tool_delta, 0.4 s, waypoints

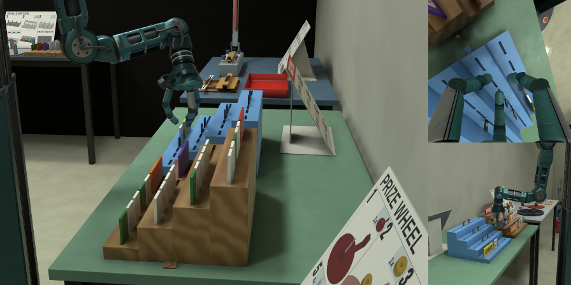R -85 386 1447, -2 100 5, -40 -5 91, 33, tips 0 -25 152, 22 13 153, -22 13 153. Base. Camera 519, 0 30 95, 100 1 0

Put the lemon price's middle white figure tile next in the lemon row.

R556361480505501500499t500501500i500499500m500500500 B500500500
